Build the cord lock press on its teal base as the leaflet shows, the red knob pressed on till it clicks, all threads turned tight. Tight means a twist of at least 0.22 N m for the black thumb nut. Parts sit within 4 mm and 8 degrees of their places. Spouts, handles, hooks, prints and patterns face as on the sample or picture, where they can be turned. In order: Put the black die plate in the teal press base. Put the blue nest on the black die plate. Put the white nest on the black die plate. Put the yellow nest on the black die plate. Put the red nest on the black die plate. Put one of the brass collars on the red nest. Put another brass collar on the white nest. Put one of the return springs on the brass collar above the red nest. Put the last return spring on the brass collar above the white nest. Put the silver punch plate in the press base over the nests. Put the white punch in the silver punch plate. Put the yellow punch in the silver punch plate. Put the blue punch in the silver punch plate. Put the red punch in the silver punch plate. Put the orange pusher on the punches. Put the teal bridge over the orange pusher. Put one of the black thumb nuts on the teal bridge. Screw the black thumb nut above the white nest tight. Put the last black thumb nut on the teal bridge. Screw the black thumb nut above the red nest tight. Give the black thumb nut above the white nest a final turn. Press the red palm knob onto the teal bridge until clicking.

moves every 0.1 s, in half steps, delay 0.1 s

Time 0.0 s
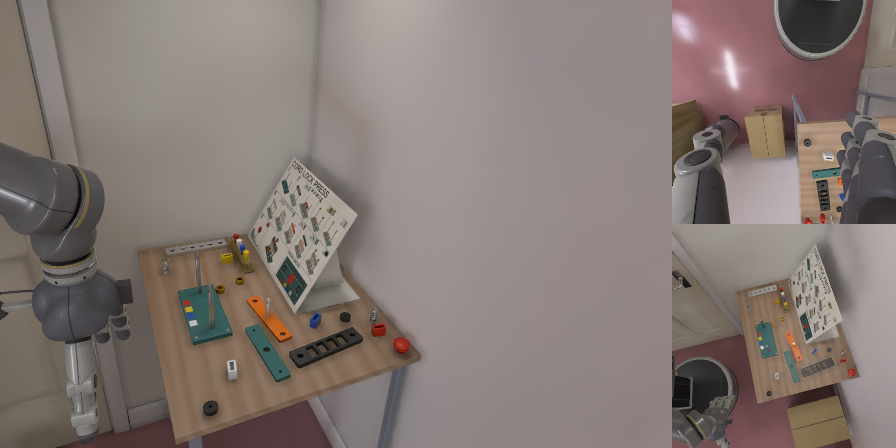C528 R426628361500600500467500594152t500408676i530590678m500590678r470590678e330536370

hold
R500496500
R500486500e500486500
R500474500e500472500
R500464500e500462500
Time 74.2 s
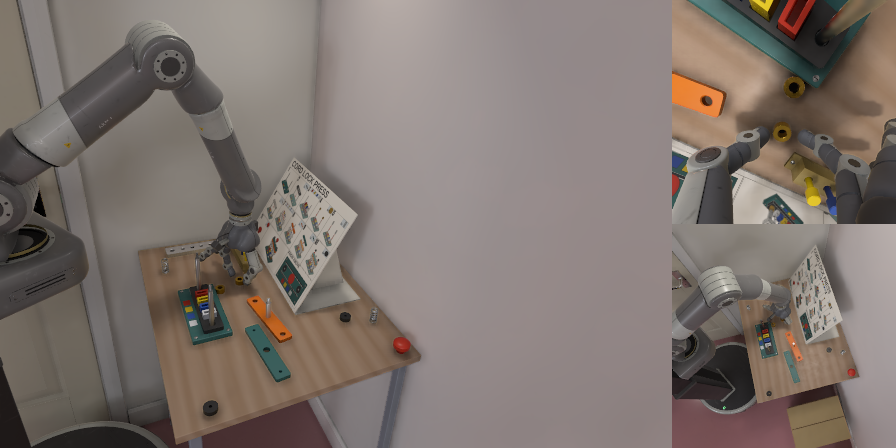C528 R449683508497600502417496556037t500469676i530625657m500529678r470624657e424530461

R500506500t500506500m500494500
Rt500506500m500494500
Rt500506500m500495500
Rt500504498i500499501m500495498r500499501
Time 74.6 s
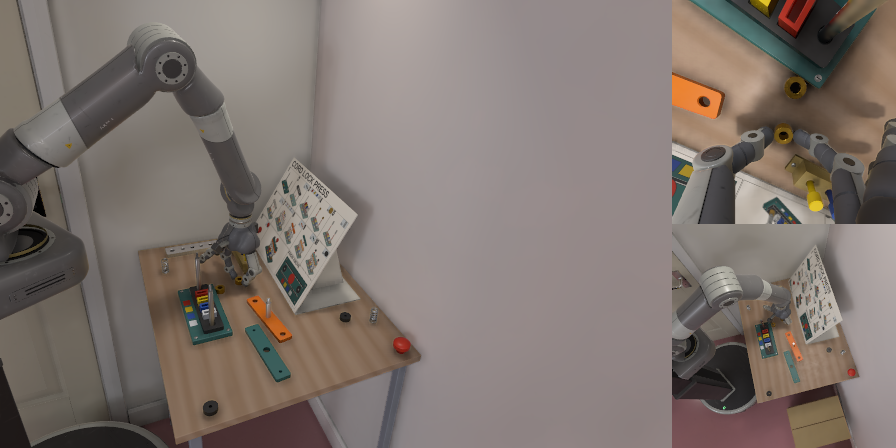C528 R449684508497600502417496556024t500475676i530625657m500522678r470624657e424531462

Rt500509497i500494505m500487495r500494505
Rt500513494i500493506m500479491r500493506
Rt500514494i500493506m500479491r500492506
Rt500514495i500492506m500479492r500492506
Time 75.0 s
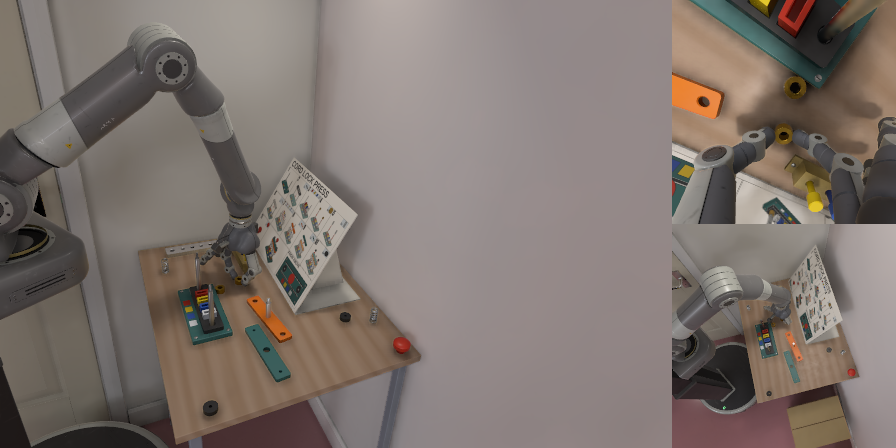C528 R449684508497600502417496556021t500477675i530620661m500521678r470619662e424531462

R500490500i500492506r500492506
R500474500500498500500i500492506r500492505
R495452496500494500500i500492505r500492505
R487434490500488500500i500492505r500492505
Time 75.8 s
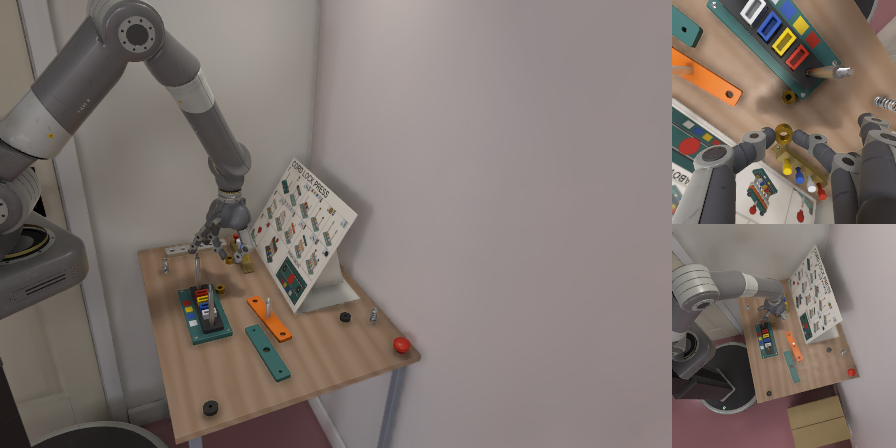C528 R442661503497600502406497534021t500477675i530602674m500521678r470600674e414517450

R442418452499442502500i500498501r500497501
R444434451499446504500
R452462458499456504500
R464488468499468502500
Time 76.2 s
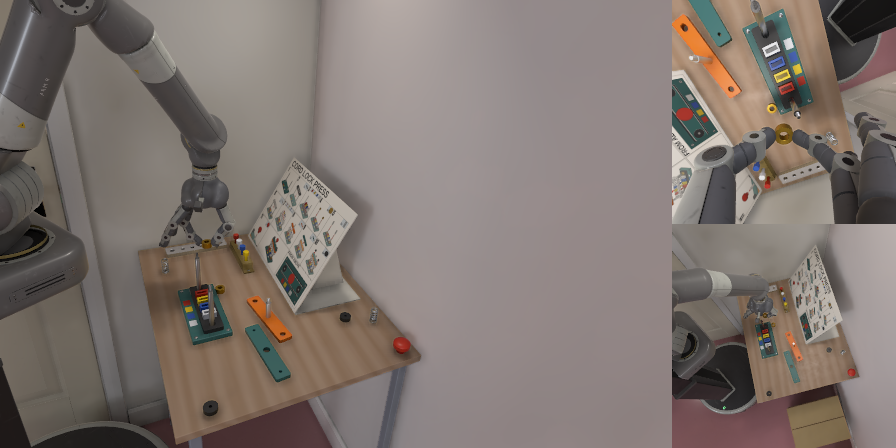C528 R429645492497600501400497493021t500477675i530599675m500521678r470596676e397504437

R480508483499480502500
R492516493
R499512497499498502500
Ri500499500m500478491r500499501
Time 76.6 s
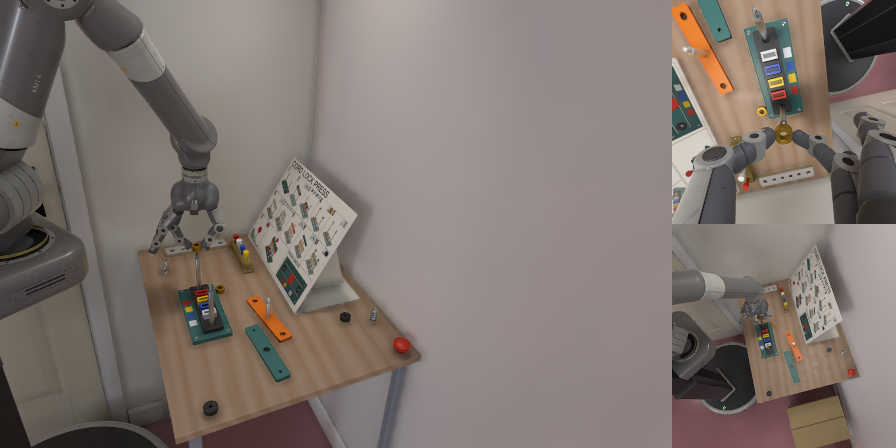C528 R425646489496600500402496481021t500477675i530599675m500521678r470596676e394502434

hold
R500500500
Ri500497501r500499500
R498502499
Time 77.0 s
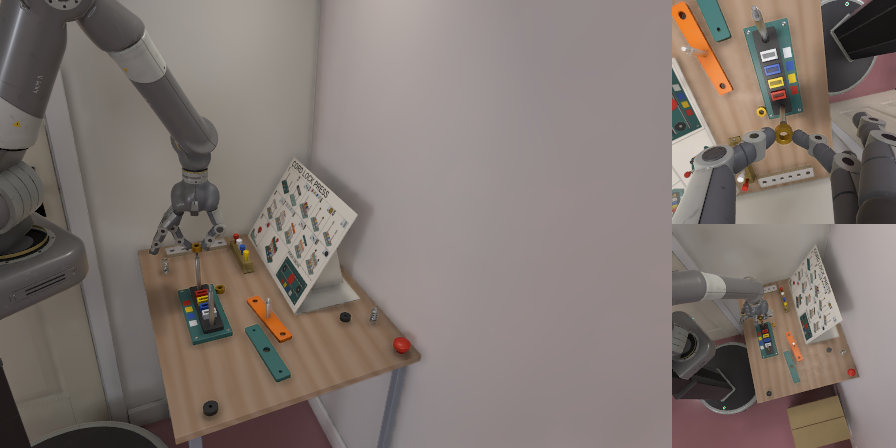C528 R426647489496600500402496481021t500477675i530598675m500521678r470595677e394502434

R498504499
R501508498
R500510500
R500508500
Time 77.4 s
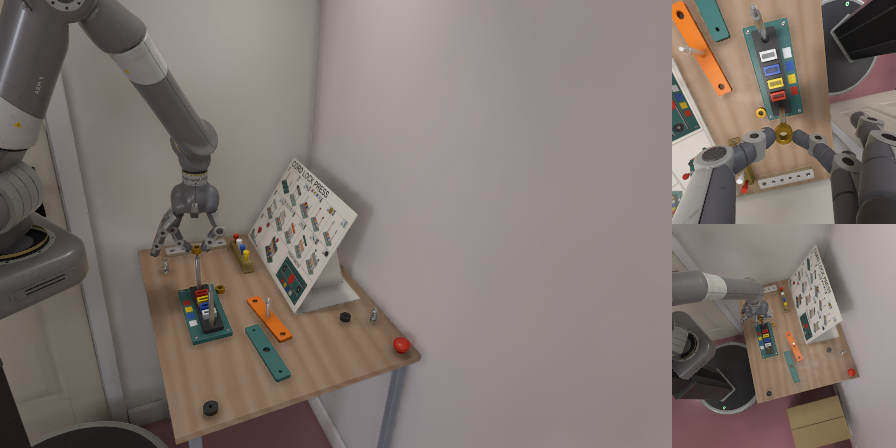C528 R425648489496600500402496481021t500477675i530595676m500521678r470594676e395503435

R500508500
R500510500
R500510500
R500510500
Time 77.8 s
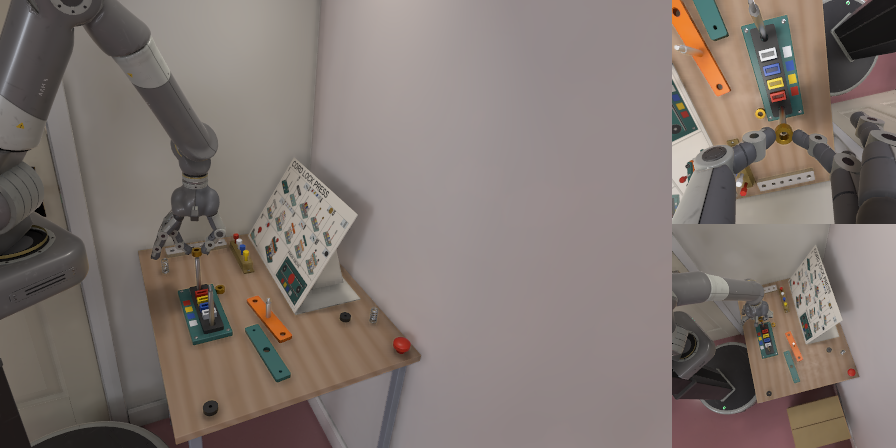C528 R425650489496600500402496481021t500477675i530595676m500521678r470594676e397504435

R500510500
R500508500
R500508500
R498510499
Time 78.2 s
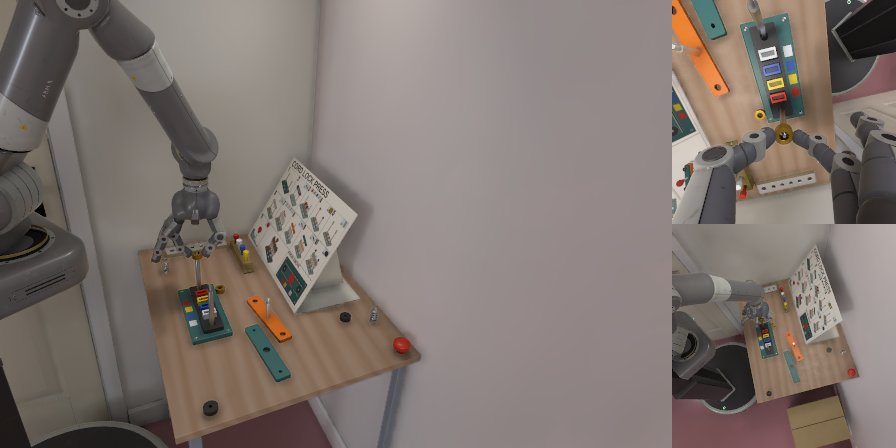C528 R426652489496600500402496481021t500477675i530595676m500521678r470594676e399505436

R500510500
hold
hold
hold
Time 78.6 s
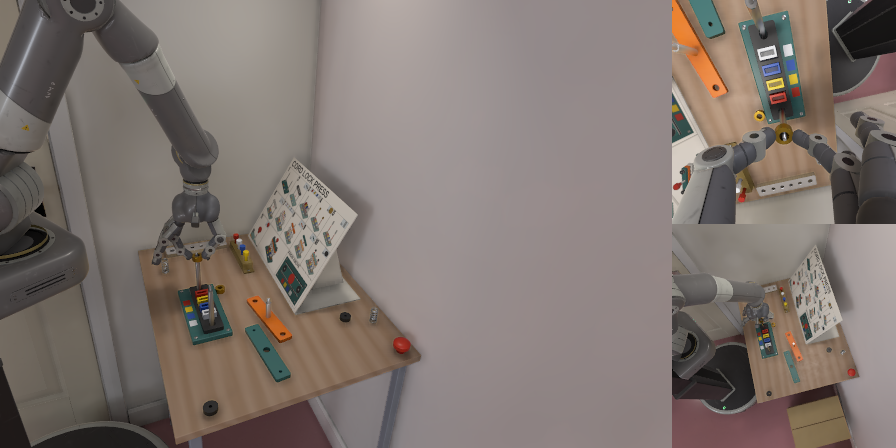C528 R425654489496600500402496481021t500477675i530595676m500521678r470594676e401506437

R500510500
R500524500
R500540500
R500552500
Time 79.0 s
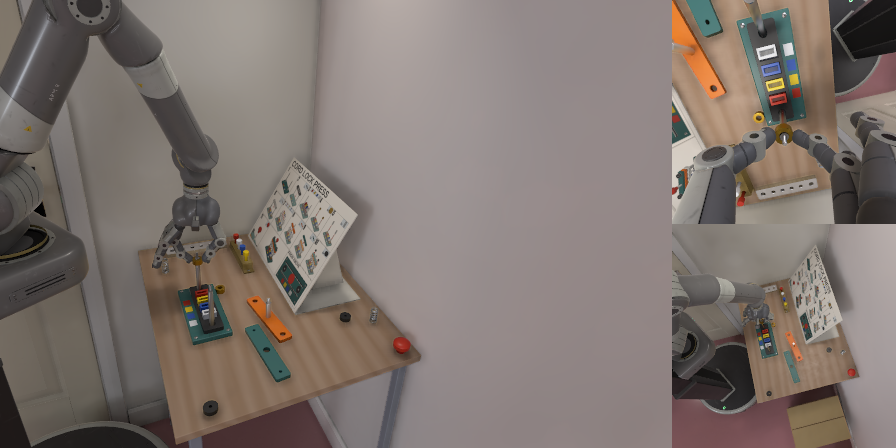C528 R425657489496600500402496481021t500477675i530595676m500521678r470594676e402507438

R500558500
R500558500
R498552499
R500542500
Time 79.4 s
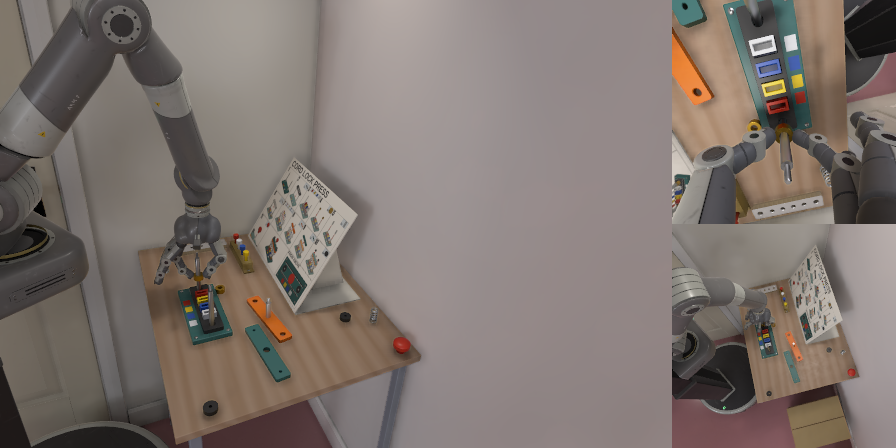C528 R425670489495600500402495481021t500477675i530595676m500521678r470594676e411513444

R500530500
R500522500t500510497m500483494
R500512500t500503499m500494498
R500506500t500499500m500501500
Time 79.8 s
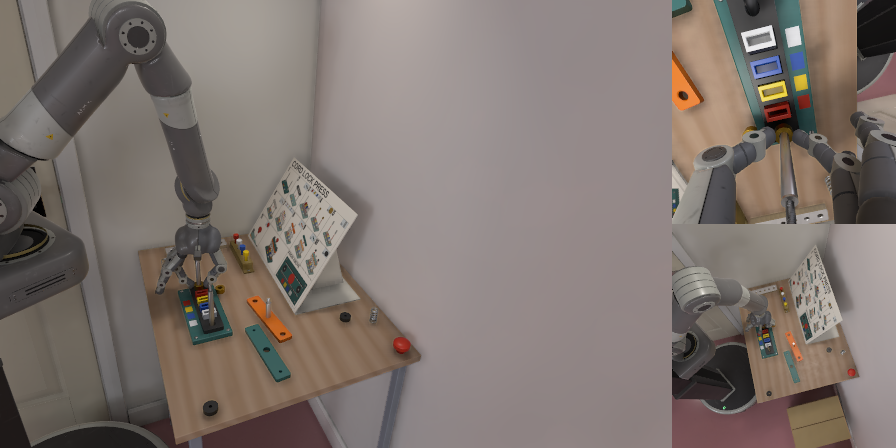C528 R425677489495600500402496481021t500477675i530595676m500521678r470594676e415518449

Rt500498500m500502500
Rt500497500m500503500
Rt500496500m500503500
Rt500495500i500514492m500504500r500515492
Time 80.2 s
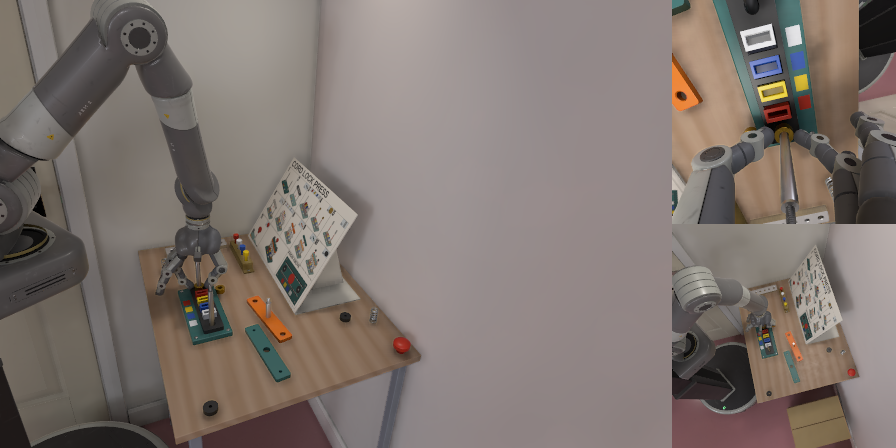C528 R425677489496600500402496481027t500474676i530595676m500524678r470594676e416518450

Ri500517491r500517491
Ri500517490r500517490
R500498500i500515490m500501500r500516489
R500490500i500513490m500501500r500513490
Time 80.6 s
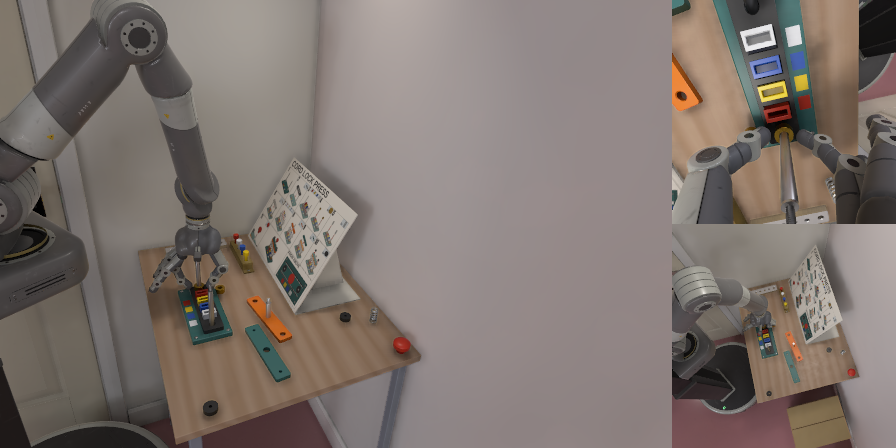C528 R425677489496600500402496481034t500470676i530612667m500527678r470612667e416518450

R499480502t500499500m500501500r500510492
R498468506500504500500i500505495m500501500
R496460513500512500500
R500468521500524500500
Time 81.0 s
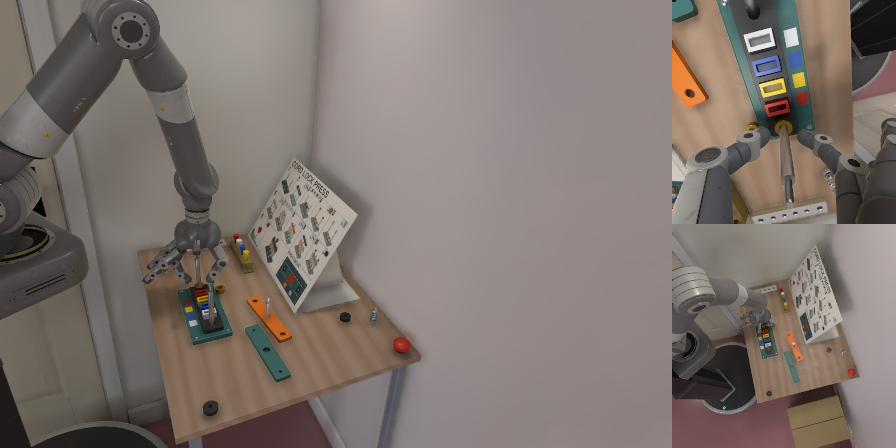C528 R425672490496600500402496483036t500469676i530623658m500528678r470624658e413516447

R502482526500534500500
R507496525499544502500i500501500
R511504518500552500500
R517508512498558499500
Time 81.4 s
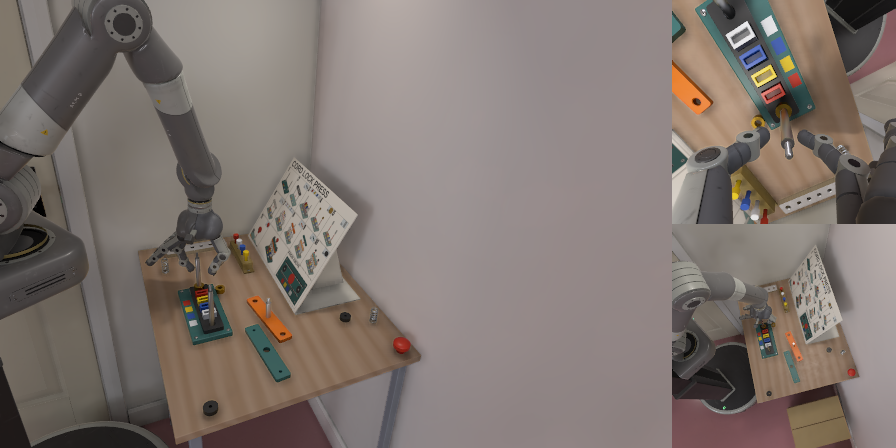C528 R426668495496600501401496512036t500469676i530625656m500529678r470624657e410513448

R520512508498562499500
R524516505500562500500
R527516502501562498500
R527514500501562498500
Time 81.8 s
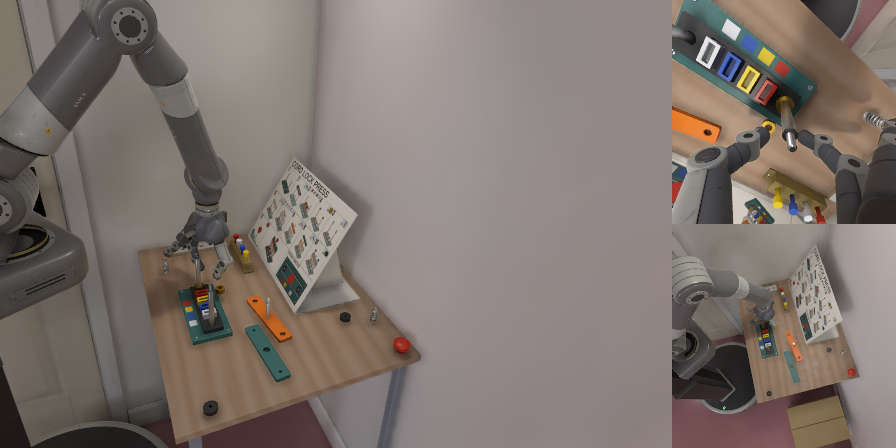C528 R431671497497600502417496556036t500469676i530625657m500529678r470624657e410515453

R524514503500558500500e499510525
R520514502500548500500
R515512500500538500500
R511506499500526500500
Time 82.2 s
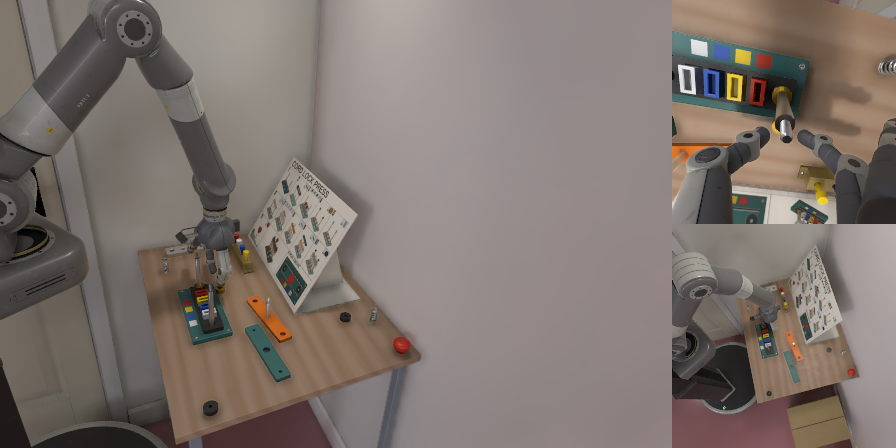C528 R436675497498600503447497585036t500469676i530625657m500529678r470624657e410517458

R507504498501516498500
R502502501
hold
R500498500500500500500
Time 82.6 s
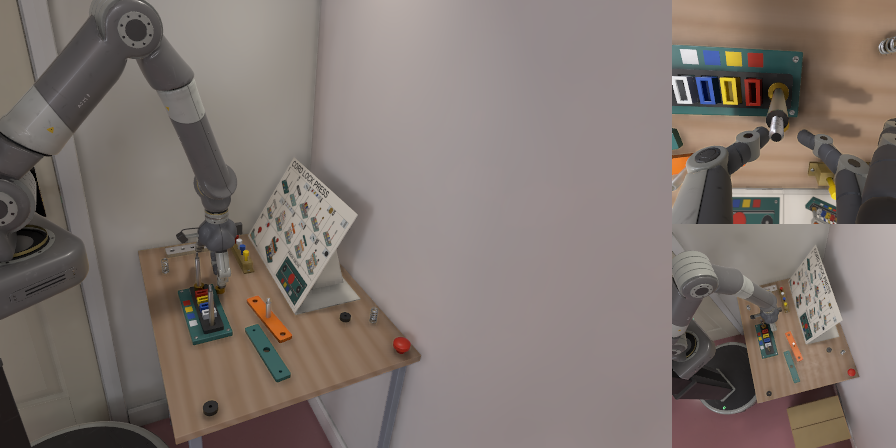C528 R437675497499600503456497590036t500469676i530625657m500529678r470624657e410518460

R501500498
hold
R500500500
R500504500
R500514500
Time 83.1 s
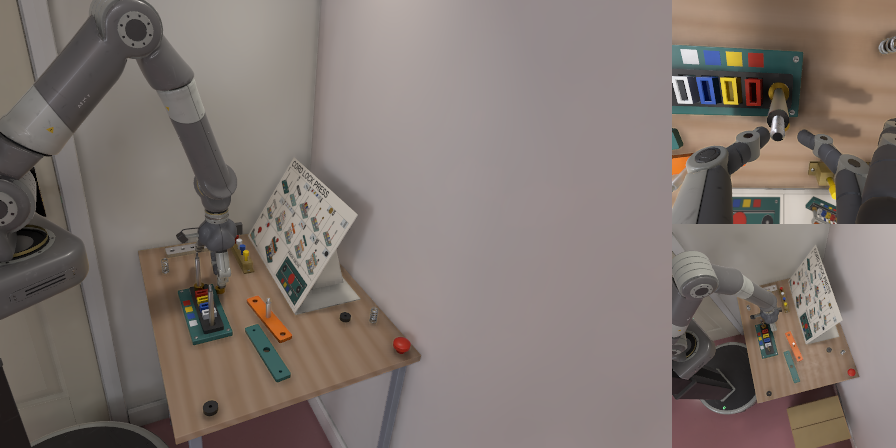C528 R437675497499600503456497590036t500469676i530625657m500529678r470624657e410518460

R501524498
R501530498
R500530500
R500522500
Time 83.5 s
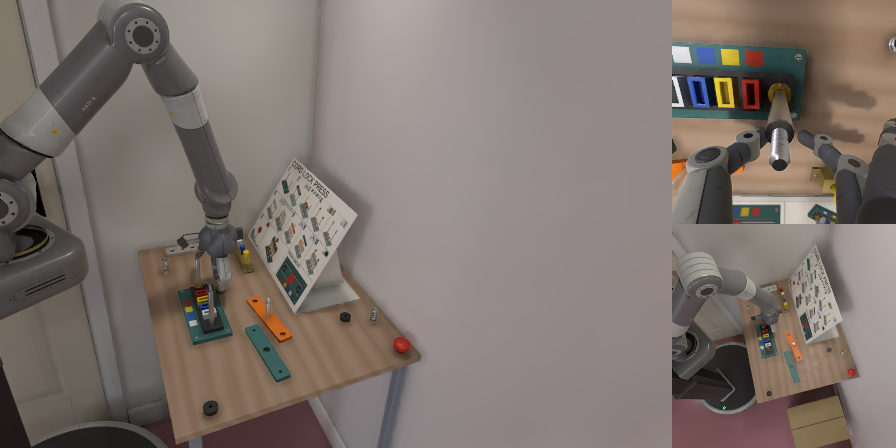C528 R437680497499600503456497590036t500469676i530625657m500529678r470624657e413521462

R500514500t500508500m500495500
R498508499t500510500
R500504500t500505500m500495500
Rt500505500m500495500
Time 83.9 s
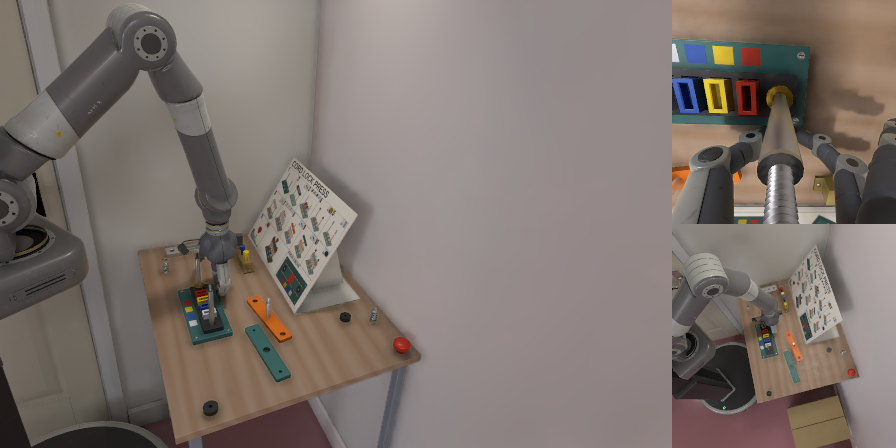C528 R437684497499600503456497590028t500474676i530625657m500525678r470624657e415524464

Rt500500501m500499500
Rt500505498i500499501m500492497r500498501
Rt500510496i500495504m500484494r500494505
Rt500514494i500491507m500478491r500493506
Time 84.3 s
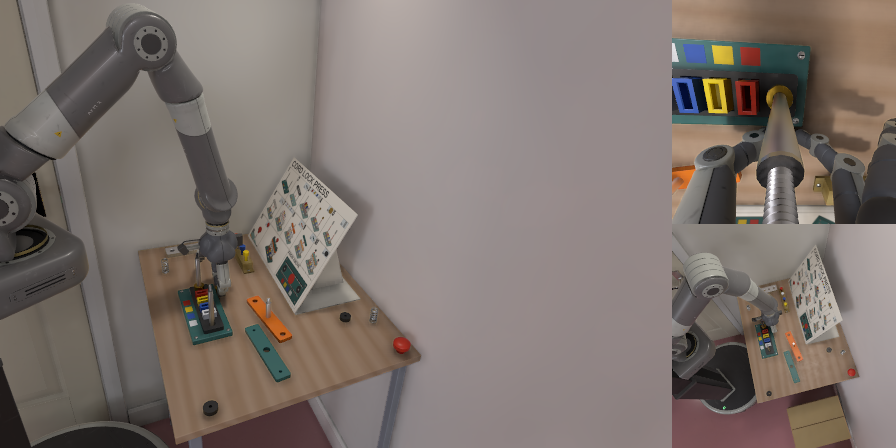C528 R437684497499600503456497590024t500476676i530625657m500523678r470623658e415524464

Ri500492506m500480492r500492506
R500494500t500514495i500492506m500479492r500492506
R500486500i500492505r500492506
R499468497500502500500i500492505r500492505
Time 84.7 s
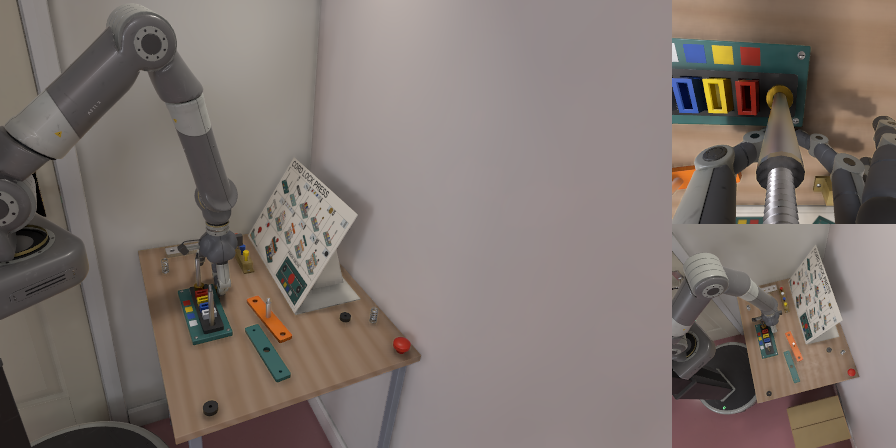C528 R437684497499600503456497590021t500478675i530615665m500522677r470614665e414523464

R500448492500508500500i500492505r500492505
R501434477499524502500i500492505r500492505
R504428459499544502500i500492505r500492505
R506432447497556501500i500492504r500493504
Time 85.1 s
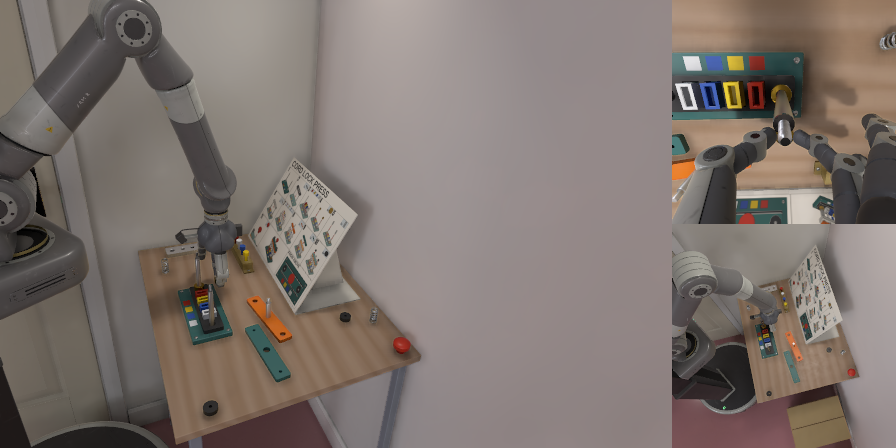C528 R438673494499600503464497593020t500478675i530605671m500522677r470605671e409516458

R505438443497562501500i500493503r500496502
R506444441498564499500
R506448441498564499500i500497502r500498501
R506450441497564501500
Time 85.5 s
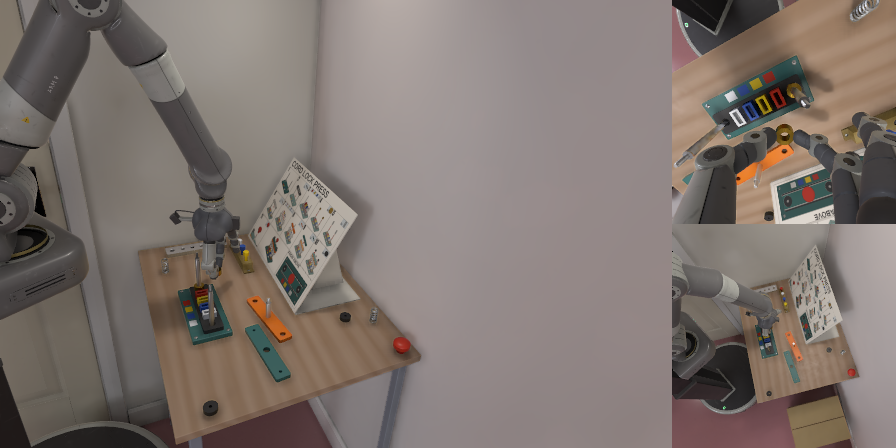C528 R439659482501600503509497600020t500478675i530597675m500522677r470599675e397506449

R508452442497564501500
R508454442498564499500
R506456441498564499500
R505462445500560500500
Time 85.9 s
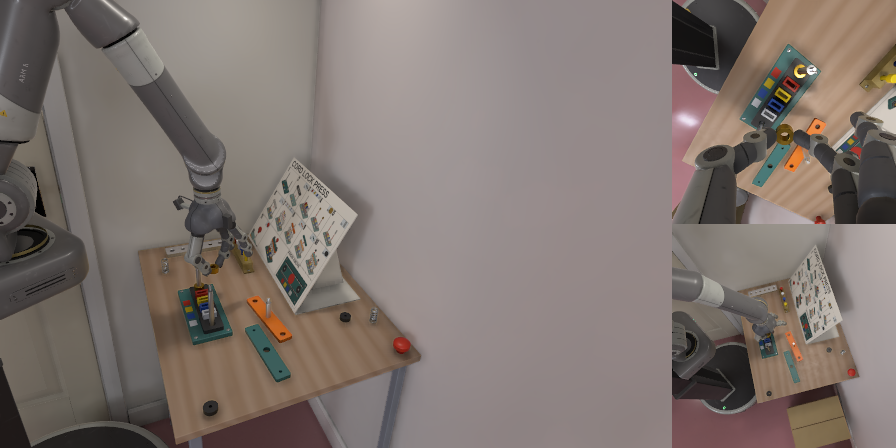C528 R440649469502600502556498583020t500478675i530595676m500522677r470597676e386500442

R505474449500552500500
R505490458498544499500
R504504468498534499500
R502516480498522499500
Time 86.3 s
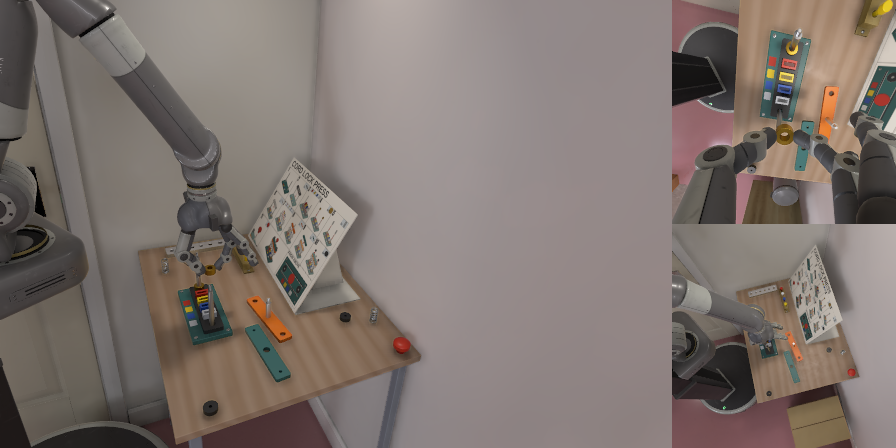C528 R441643458503600501585497553020t500478675i530595677m500522677r470597676e379498437

R501522490498510499500
R501518498500502500500
R500508500500500500500
R500500500
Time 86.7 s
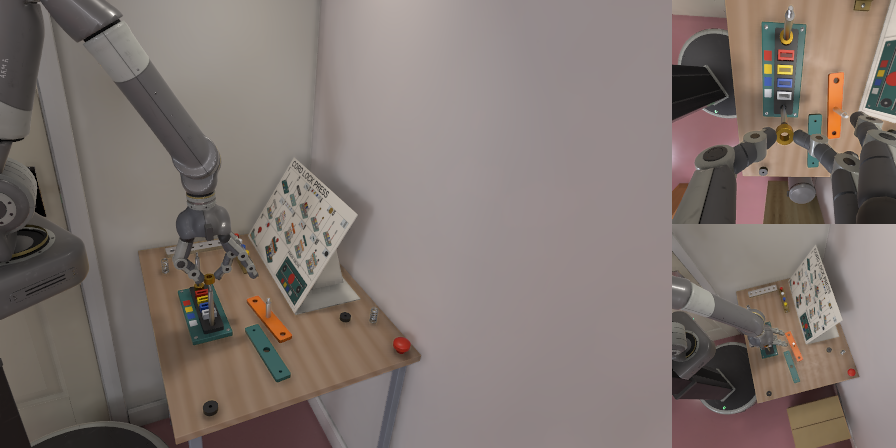C528 R442646455503600500590497544020t500478675i530595677m500522677r470597676e382499438

hold
hold
R500500500
R500504500
R500506500
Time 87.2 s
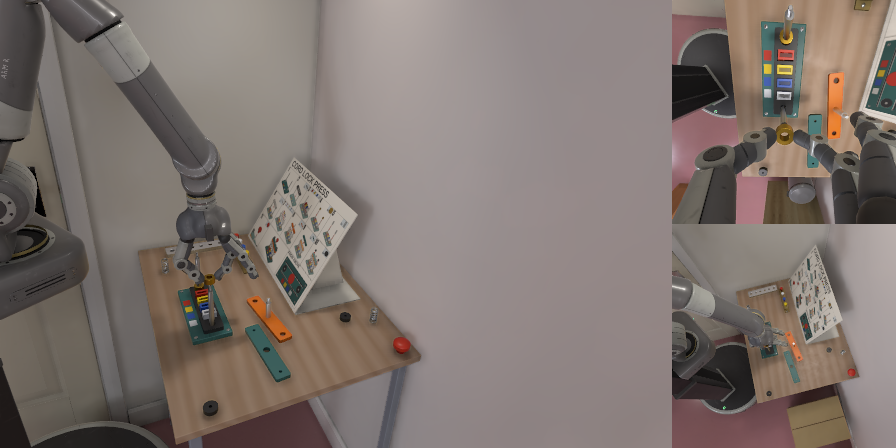C528 R442647455503600500590497544020t500478675i530595677m500522677r470597676e382499439

R500508500
R500510500
R500510500
R500508500
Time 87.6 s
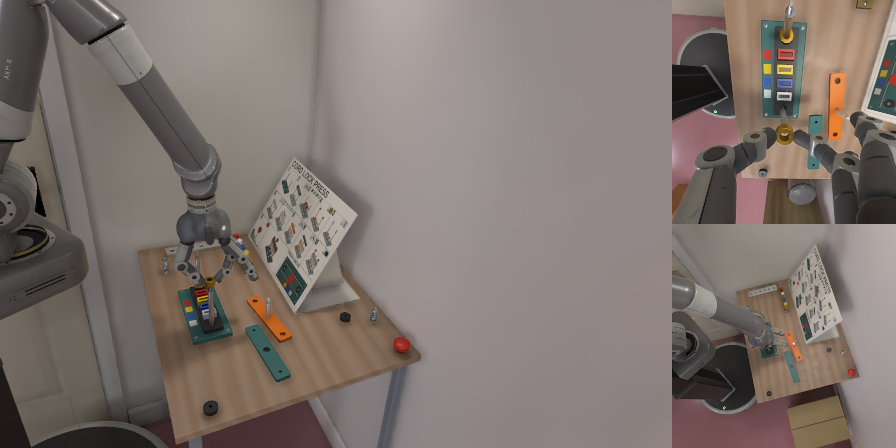C528 R442648455503600500590497544020t500478675i530595677m500522677r470597676e384499439

R500508500
R500508500
R500510500
R500510500
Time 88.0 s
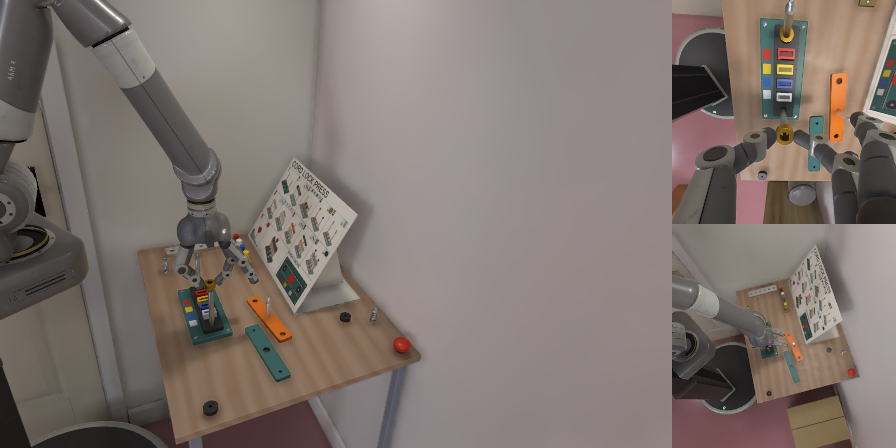C528 R442650455503600500590497544020t500478675i530595677m500522677r470597676e386500440

R500508500
R500508500
R500510500
R500508500
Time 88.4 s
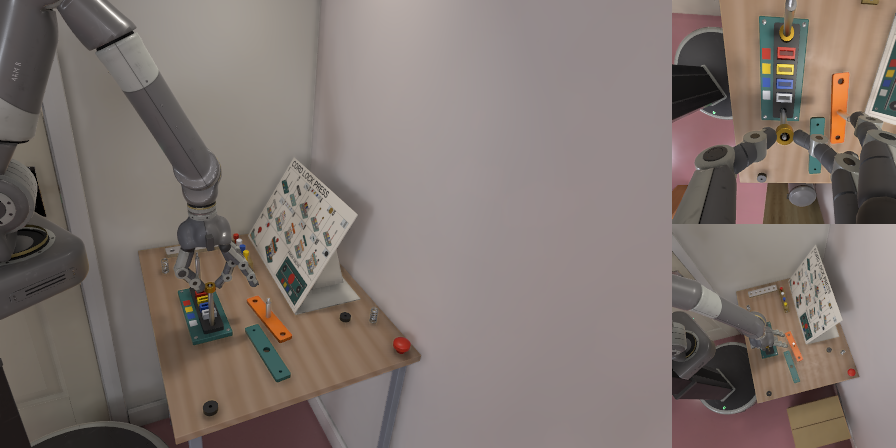C528 R442653455503600500590497544020t500478675i530595677m500522677r470597676e387501441

hold
hold
hold
R500510500
